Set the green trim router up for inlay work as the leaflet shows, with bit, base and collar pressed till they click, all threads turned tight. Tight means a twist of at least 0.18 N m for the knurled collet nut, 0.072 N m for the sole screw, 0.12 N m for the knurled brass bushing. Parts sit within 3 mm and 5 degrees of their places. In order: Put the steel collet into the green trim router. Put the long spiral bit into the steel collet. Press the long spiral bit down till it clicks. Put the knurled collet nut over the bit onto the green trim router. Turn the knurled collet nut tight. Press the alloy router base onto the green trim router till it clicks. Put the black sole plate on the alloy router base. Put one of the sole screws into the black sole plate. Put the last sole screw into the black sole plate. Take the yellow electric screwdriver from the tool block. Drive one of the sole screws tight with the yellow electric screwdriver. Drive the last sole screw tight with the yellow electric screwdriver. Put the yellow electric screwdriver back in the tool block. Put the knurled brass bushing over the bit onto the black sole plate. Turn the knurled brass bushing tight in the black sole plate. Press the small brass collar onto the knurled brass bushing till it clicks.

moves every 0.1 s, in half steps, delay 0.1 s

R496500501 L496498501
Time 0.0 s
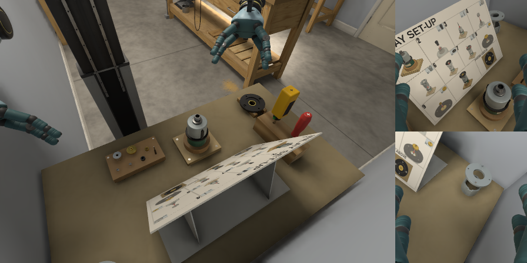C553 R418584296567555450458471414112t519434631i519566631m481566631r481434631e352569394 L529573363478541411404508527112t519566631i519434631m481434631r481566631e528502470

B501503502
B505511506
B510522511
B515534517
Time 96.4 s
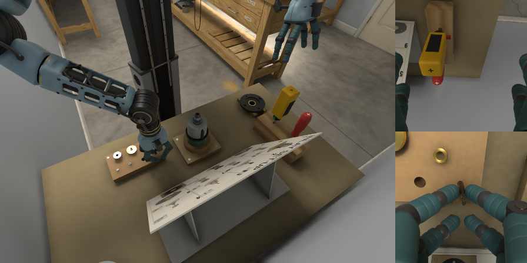C553 R470644333500600500584500554003t519492632i519511631m481510631r481492631e406546338 L575581388517595475583500556112t519566631i519434631m481434631r481566631e589525474

Ri500500499
R499500503m500495500
Rt500506498i500493498m500496498r500505498
Rt500510496i500487495m500491495r500511494
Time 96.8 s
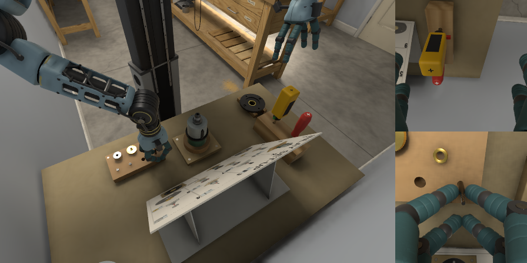C553 R470644333500600500584500554005t519490631i519511631m481507632r481494632e406546338 L575581388517595475583500556112t519566631i519434631m481434631r481566631e589525474

Rt500512495i500484493m500487493r500514492
Ri500484493r500514493
hold
Rt500509496r500513493
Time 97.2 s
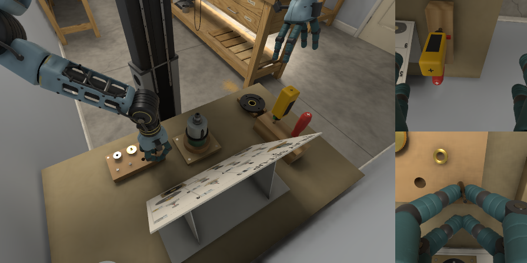C553 R470644333500600500584500554001t519493631i519510631m481507631r481496630e406546338 L575581388517595475583500556112t519566631i519434631m481434631r481566631e589525474

hold
Rt500508497i500487494m500490495r500511495
Rt500505498i500491496m500495497r500506497
hold
R499488503
R499470503t500505498
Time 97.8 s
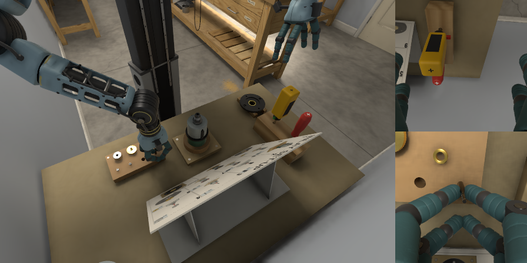C553 R470644333500600500584500554001t519493631i519510631m481508630r481495631e406546338 L575581388517595475583500556112t519566631i519434631m481434631r481566631e589525474

R501440502500496500500
R503410501500488500500
R510388505500478500500t500506498i500490496m500493497r500507497
R520374510500472500500t500507497i500489495m500491496r500509496
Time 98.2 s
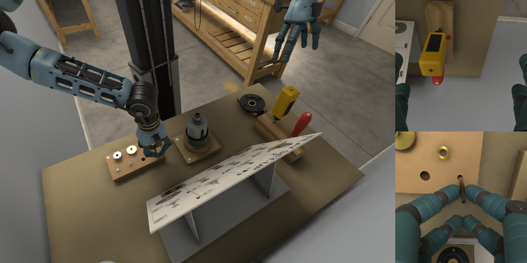C553 R470636333500600500583500556001t519493631i519510631m481508630r481496630e404542337 L575581388517595475583500556112t519566631i519434631m481434631r481566631e589525474

R533372516500470500500t500508497i500487495m500490496r500510495
R548372521500470500500t500509496i500485494m500488495r500512494
R562380527501470502500t500510496i500484493m500487494r500513494
R575390533501468502500t500511495i500482491m500485493r500515492
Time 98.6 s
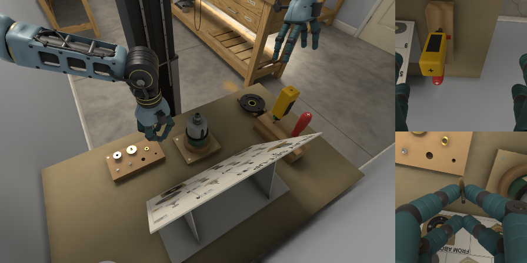C553 R475615335501600499573500569001t519493631i519510631m481507630r481496630e402535332 L575581388517595475583500556112t519566631i519434631m481434631r481566631e589525474

R590406538501468502500
R602422543500468500500e602546481
R611448546500470500500
R614480547500470500500t500509496i500485493m500488494r500512494
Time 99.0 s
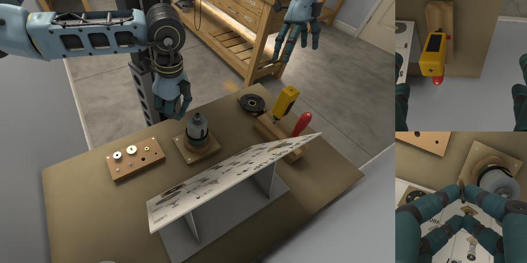C553 R489599341500600500559500580000t519493631i519509631m481507630r481496630e413540329 L575581388517595475583500556112t519566631i519434631m481434631r481566631e589525474

R595510541500474500500t500506498i500490496m500493497r500507497
R561534528500480500500t500505498i500492496m500494497r500506497
R529538515t500506498i500490496m500493497r500508497
R506528506t500508497i500488495m500491496r500509496
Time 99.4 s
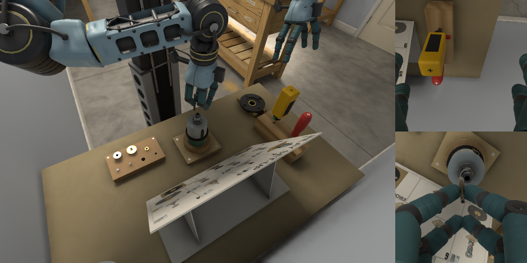C553 R505598347499600500546501589001t519492631i519510631m481508630r481496631e431547330 L576581388517595475583500556112t519566631i519434631m481434631r481566631e589525474

R498512501501498497500t500509496i500486494m500489495r500511494
Rt500505498i500491497m500494498r500506497
R498500501i500491496
hold
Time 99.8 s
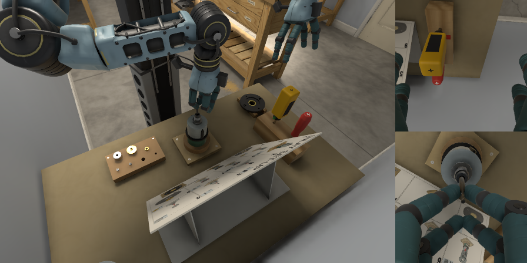C553 R506602348500600500544500590001t519493631i519510631m481508630r481496631e432548331 L575581388517595475583500556112t519566631i519434631m481434631r481566631e589525475

hold
R499502503
R498504501
R500506500
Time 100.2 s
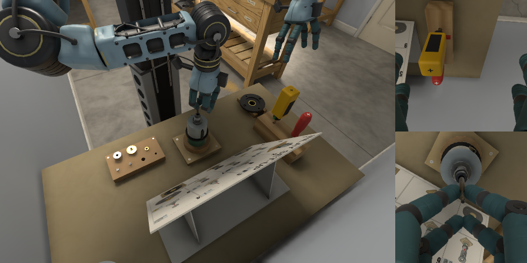C553 R507602348500600500544500590001t519493631i519510631m481508631r481496631e432548331 L575581388517595475583500556112t519566631i519434631m481434631r481566631e589525475

R500506500
R498506501
R498506501
R498506501
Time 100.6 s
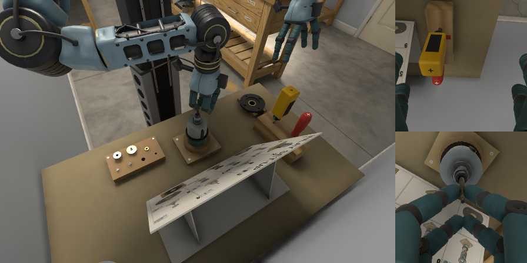C553 R507603348500600500544500590001t519493631i519510631m481508631r481496631e432549331 L575581388517595475583500556112t519566631i519434631m481434631r481566631e589525475

R498506501
R499508503
R499510503
R499510503
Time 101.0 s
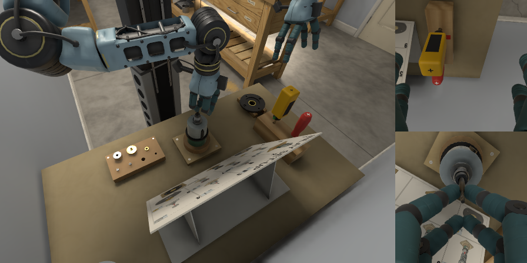C553 R507604348500600500544500590001t519493631i519510631m481508631r481496631e432549331 L575581388517595475583500556112t519566631i519434631m481434631r481566631e589525475

R498510501
R498510501
R498510501
R498510501
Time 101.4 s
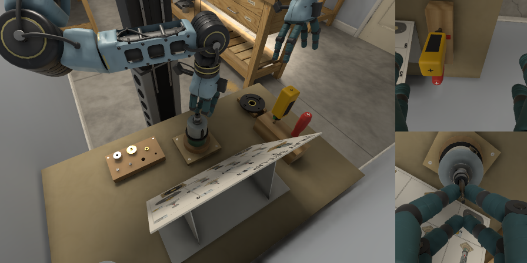C553 R507606348500600500544500590001t519493631i519510631m481508631r481496631e432549331 L575581388517595475583500556112t519566631i519434631m481434631r481566631e589525475

R498510501
R498510501
R497508503
R497506503
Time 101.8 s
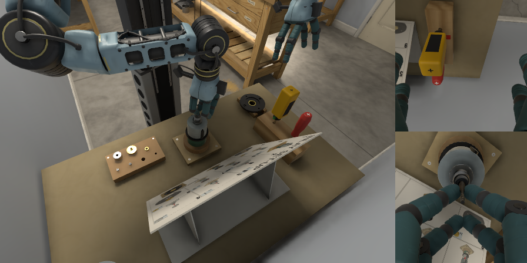C553 R507608348500600500544500590001t519493631i519510631m481508631r481496631e432550332 L575581388517595475583500556112t519566631i519434631m481434631r481566631e589525475

hold
hold
hold
Rt500504498i500493497m500495498r500505498
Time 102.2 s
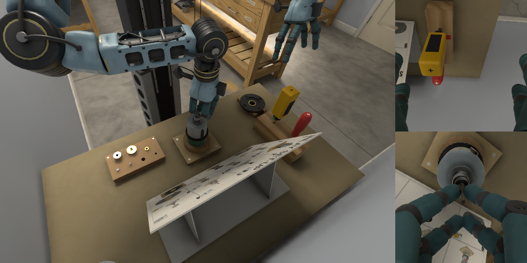C553 R507609348500600500544500590001t519493631i519510631m481508631r481496631e432550332 L575581388517595475583500556112t519566631i519434631m481434631r481566631e589525475

Rt500501499i500498499m500498499r500502499
Rt500499500i500501500m500501500r500499500
Rt500497500i500503500m500503500r500497500
Rt500495500i500505500m500505500r500495500
Rt500486499i500516499m500516500r500483500
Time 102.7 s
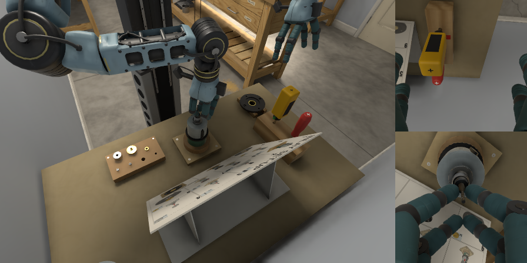C553 R507609348500600500544500590006t519490631i519512631m481510631r481494631e432550332 L575581388517595475583500556112t519566631i519434631m481434631r481566631e589525475

Rt500477500i500524500m500525500r500473500
Rt500470500i500532500m500533500r500466500
Rt500467501i500539500m500539500r500463501
Rt500468500i500530500m500535499r500466500
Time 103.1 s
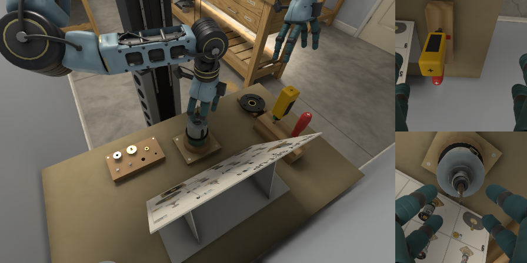C553 R507609348500600500544500590058t519464632i519538632m481536632r481466632e432550332 L575581388517595475583500556112t519566631i519434631m481434631r481566631e589525475

R498508501m500524499
R498520501i500512499
R498536501t500494499r500491499
R498550501i500504499
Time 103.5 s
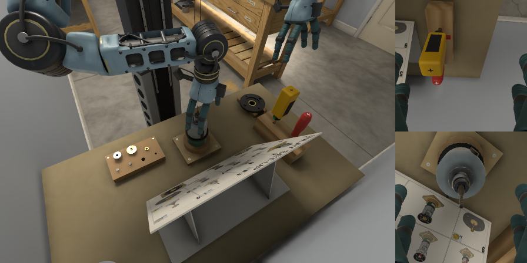C553 R507611348500600500544500590110t519437632i519564632m481565631r481439632e432550332 L575581388517595475583500556112t519566631i519434631m481434631r481566631e589525475

R498556501
R498558501
R498550501
R498540501
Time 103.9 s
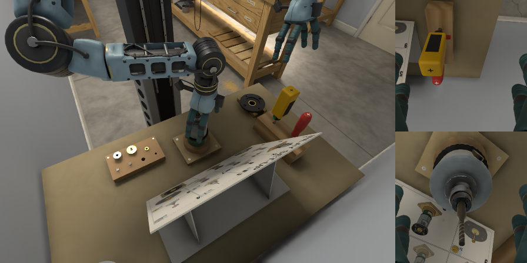C553 R507620348500600501544500590112t519434631i519566631m481566631r481433631e432552334 L575581388517595475583500556112t519566631i519434631m481434631r481566631e589525475

R498528501
R498520501
R498516501
R496514501
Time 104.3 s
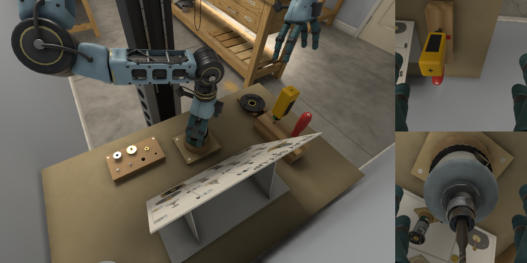C553 R507625348500600500544500590112t519434631i519566631m481566631r481433631e433554336 L575581388517595475583500556112t519566631i519434631m481434631r481566631e589525475

hold
R496512501
hold
hold
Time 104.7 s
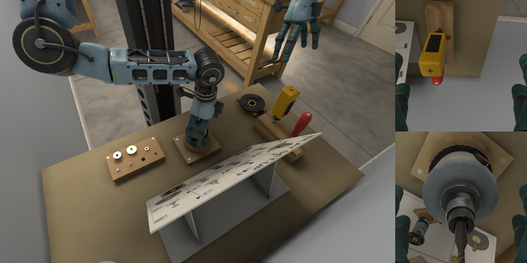C553 R507625348500600501544499590112t519434631i519566631m481566631r481433631e433554336 L575581388517595475583500556112t519566631i519434631m481434631r481566631e589525474

hold
R494476502t500508500i500491500m500492500r500509500
R494438502t500512500i500488500m500488500r500513500
R496400501t500511500i500488500m500488500
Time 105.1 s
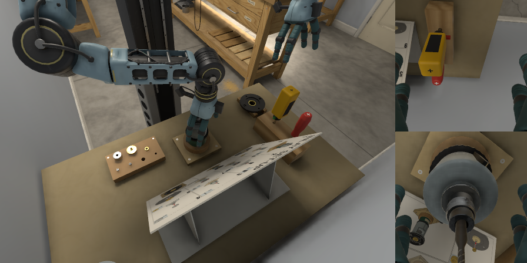C553 R507624348499600501544500590108t519438632i519562631m481562631r481437632e433554336 L575581388517595475583500556112t519566631i519434631m481434631r481566631e589525474

R496378501497502499500t500511499i500489499m500489499r500509499
R487374500497508499500t500511500i500489500m500489500r500510500
R473382497497516497500t500511500i500489500m500489500r500510500
R440418487496530495500t500512500i500488500m500488500r500511500
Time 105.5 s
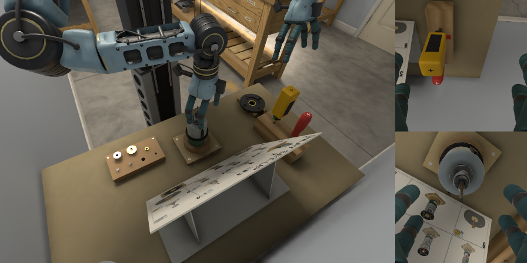C553 R506604348501600500546500589079t519453631i519548631m481549631r481450632e431550332 L575581388517595475583500556112t519566631i519434631m481434631r481566631e589525475

R408460479495542493500t500511500i500488500m500488500r500510500
R384500473495550491500t500511500i500488500m500489500r500510500
R376524472493554492500t500511500i500488500m500488500r500511500
R377538471491554493500t500505500i500494500m500490500r500511500
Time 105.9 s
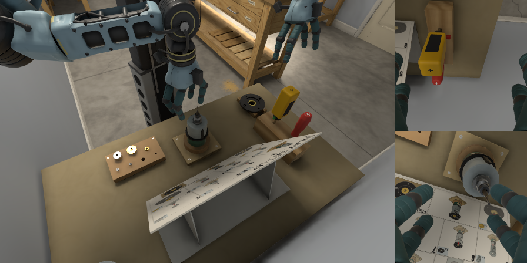C553 R492598344505600496566500575053t519466631i519535631m481536631r481462632e417543330 L575581388517595475583500556112t519566631i519434631m481434631r481566631e589525475

R382546471491554493500t500505500i500495500m500495500r500506500
R384552473491552493500i500496500m500496500r500506500
R387556474489552493500t500503499i500496499m500497499r500504499
R389560473490552495500t500506499i500491498m500490498r500510498
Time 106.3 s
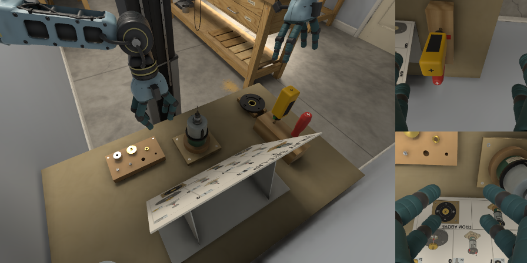C553 R472606339508599489586499551040t519472631i519529631m481528631r481470632e398529332 L575581388517595475583500556112t519566631i519434631m481434631r481566631e589525474

R391564474488554496500t499500500i500499500m500499500r500502500
R391568474489554498500t500499500
R397572477489554498500
R399576478489554498500
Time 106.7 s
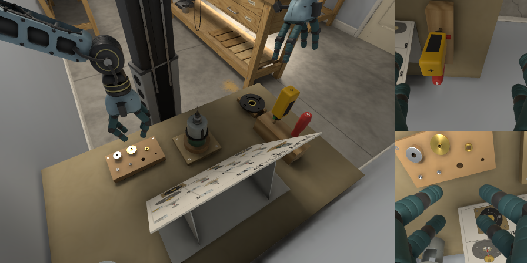C553 R454617334505598480597499522036t518474631i519526631m481525631r481474631e391518334 L575581388517595475583500556112t519566631i519434631m481434631r481566631e589525474

R405580478489554500500r500499500
R417586480487552500500
R431588484488548502500
R455580492492536501500
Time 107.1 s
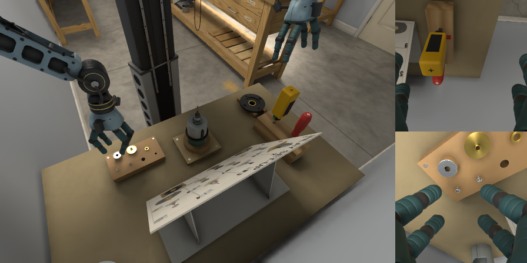C553 R439631330499596474600499492037t519473631i519527631m481526631r481473631e390519336 L575581388517595475583500556112t519566631i519434631m481434631r481566631e589525474

R476564498494522502500
R492540501
R499518503498504501500
hold
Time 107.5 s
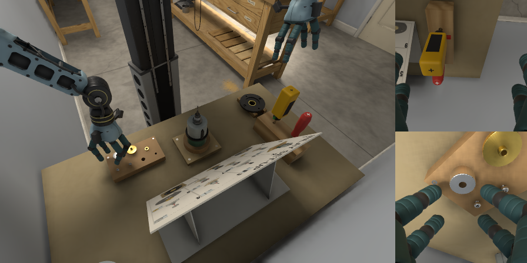C553 R434641329494595471598499479038t519473631i519527631m481526631r481473631e390528339 L575581388517595475583500556112t519566631i519434631m481434631r481566631e589525474

hold
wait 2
R500510500
R502518499
R502522499
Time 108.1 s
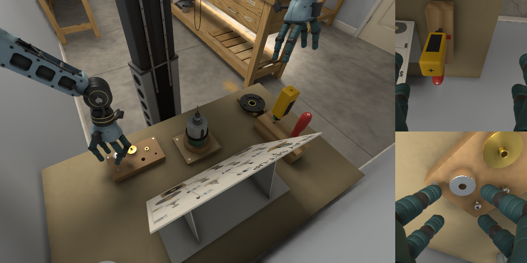C553 R434642329494595471598499478038t519473631i519527631m481526631r481473631e391529340 L575581388517595475583500556112t519566631i519434631m481434631r481566631e589525474

R502516499
R501510502
hold
hold
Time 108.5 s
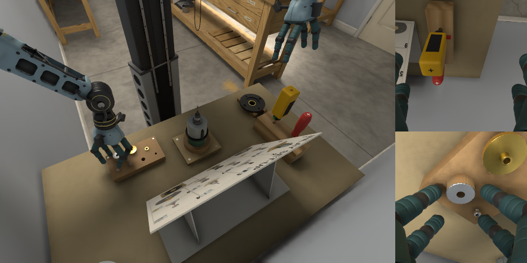C553 R435645329494595471598499478038t519473631i519527631m481526631r481473631e391532340 L575581388517595475583500556112t519566631i519434631m481434631r481566631e589525474

hold
Rt500504501i500495500m500495500r500506500
hold
Rt500505500i500495500m500495500r500506500
Rt500506500i500495500m500495500r500506500
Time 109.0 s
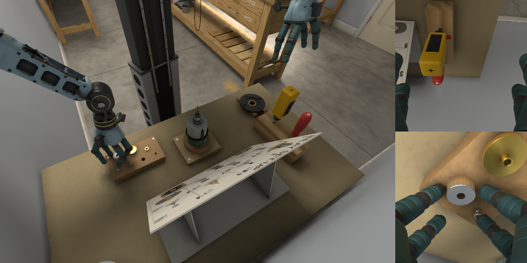C553 R435645329494595471598499478032t519476631i519524631m481524631r481476631e391532341 L575581388517595475583500556112t519566631i519434631m481434631r481566631e589525474

Rt500506500i500495500m500495500r500506500
Rt500505500i500495500m500495500r500506500
Rt500500499i500500499m500495500r500506500
Rm500495500r500506500
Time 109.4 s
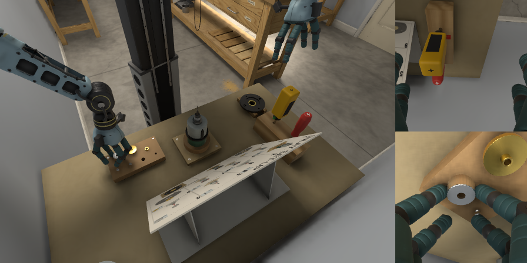C553 R435645329494595471598499478025t519480632i519521632m481518631r481483631e391532341 L575581388517595475583500556112t519566631i519434631m481434631r481566631e589525474

Rm500495500r500506500
Rm500495500r500506500
Ri500501500m500495500r500506500
Rm500495500r500506499
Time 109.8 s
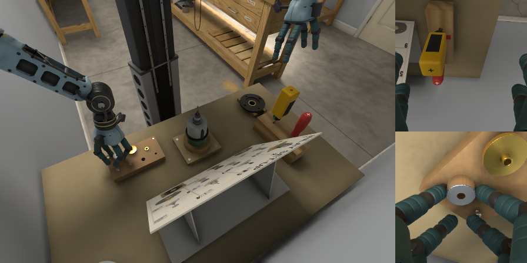C553 R435645329494595471598499478027t519479631i519522631m481513631r481489631e391532341 L575581388517595475583500556112t519566631i519434631m481434631r481566631e589525474

Rt500500501m500495500r500505500
Rm500495500
Rt500501500i500499500m500498499r500502499
Rt500506498i500492498m500492496r500508496
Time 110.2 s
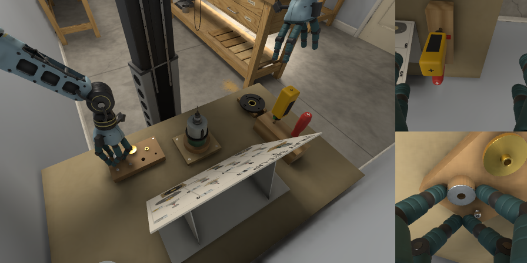C553 R435645329494595471598499478027t519479632i519522631m481508632r481494632e391532341 L575581388517595475583500556112t519566631i519434631m481434631r481566631e589525474

Ri500491498m500492496r500509496
hold
Rt500505499m500492497
hold
Rr500508496
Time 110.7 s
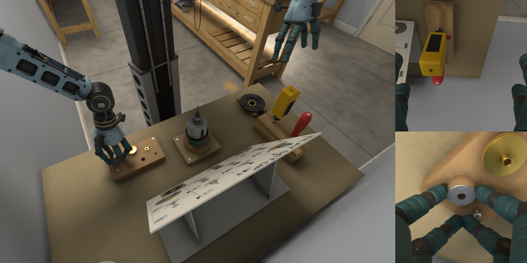C553 R435645329494595471598499478024t519480631i519520631m481507631r481495631e391532341 L575581388517595475583500556112t519566631i519434631m481434631r481566631e589525474

Ri500492498m500491496r500509496
hold
R500488500500498500500t500506498i500491498
R501470502500496500500
R513444500500486500500m500490495r500510495
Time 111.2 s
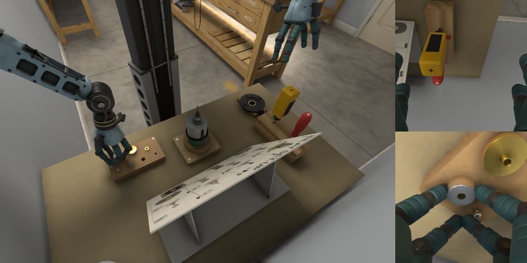C553 R435645329494595471598499479024t519480631i519520631m481507631r481495631e391532340 L575581388517595475583500556112t519566631i519434631m481434631r481566631e589525474

R530424502500474500500i500490497
R552412503500462500500t500506498i500489497m500489495r500511495
R570408507500454500500t500507498i500488496m500488495r500512494
R582410509500452500500t500508498i500486496m500487494r500513494
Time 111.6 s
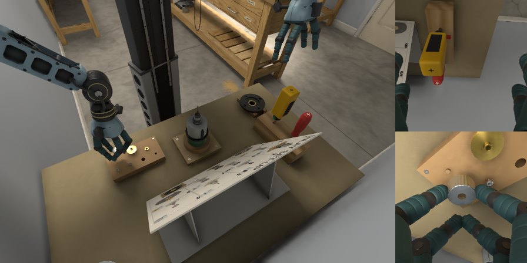C553 R439634329498596470600499491023t519481631i519520631m481507631r481496631e390524337 L575581388517595475583500556112t519566631i519434631m481434631r481566631e589525474

R591412513500450500500
R593416516500450500500
R595420518500450500500t500508497r500513493
R596422521500450500500
